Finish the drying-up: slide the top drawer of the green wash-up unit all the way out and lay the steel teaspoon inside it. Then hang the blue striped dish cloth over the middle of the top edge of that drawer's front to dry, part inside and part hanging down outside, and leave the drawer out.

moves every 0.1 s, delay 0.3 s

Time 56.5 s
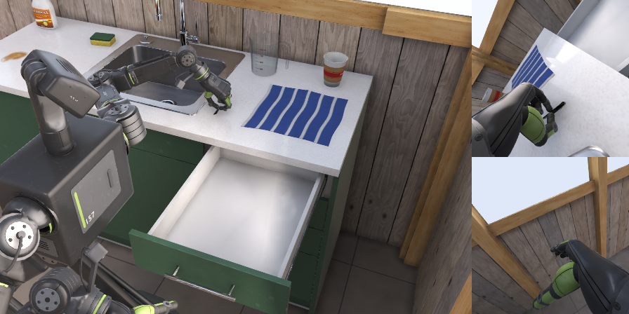C538 R484686360576554536546494411096t515488623i521606624m504606625r487607622l472604602e385711335 L490727598508597521407500538000t518464606i519447608m507456567r490459560l479460554e395699584

L514491443503518500500
L514498440503518501500t500497499
L515503439502518501500i500503499e533494509
L516509440501517502500i500502499e539494509
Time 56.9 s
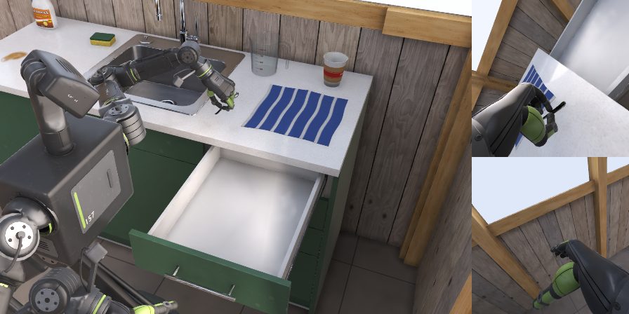C538 R484686360576554536546494411096t515488623i521606624m504606625r487607622l472604602e385711335 L494718581513596525416498554000t518464606i519447607m507456566r490459559l478460554e400697586

L517514441500516502500i500503499r500499499l500500499e542493508
L516519443499516502500i501503498m500499499e542492506
L516522446498516502500t501496498i501504498e546492502
L515527449498515502500e545493500
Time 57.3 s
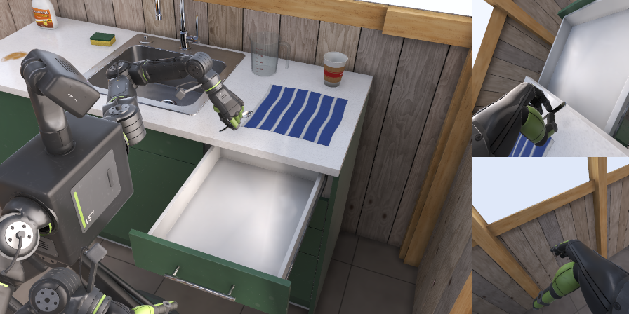C538 R484686360576554536546494411096t515488623i521606624m504606625r487607622l472604602e385711335 L501719555518595524433494574000t517464606i519447608m507456566r490459559l478460554e414693590

L515531452497515502500m500500501e545494497
L515534455496515501500r500500501l501500501
L515537459496515500500m500501501
L513539465496514500500
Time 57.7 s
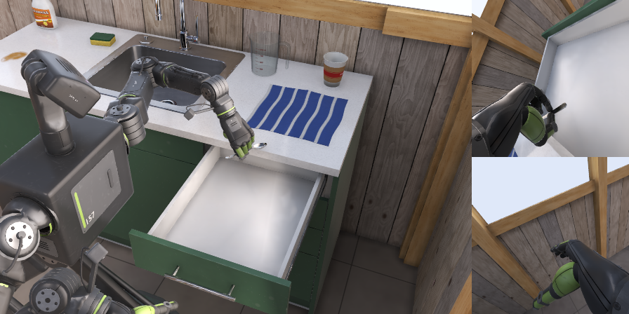C538 R484686360576554536546495411096t515488623i521606624m504606625r487607622l472604602e385711335 L509731528520596517456493589000t518464606i519447608m507455566r490458558l478460553e439689591

L511539471496512500500
L509538479497509500500
L506535487498506499500
L503529494499503499500
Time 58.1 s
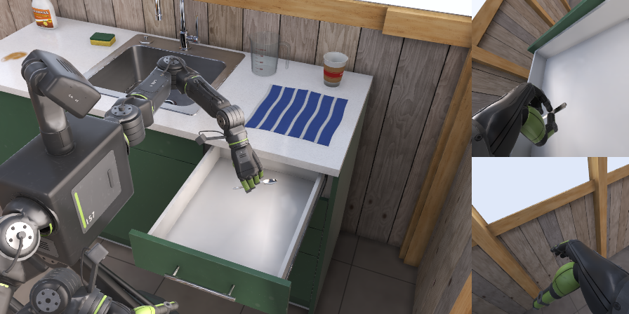C538 R484686359576554536546495411096t515488623i521606624m504606625r487607622l472604602e385711335 L515745512521597509474497597000t518464606i519447608m507456567r490458559l479460554e454688588

L500523499
L500516500
L500509500i500503499
L500503501t500497499i500502499
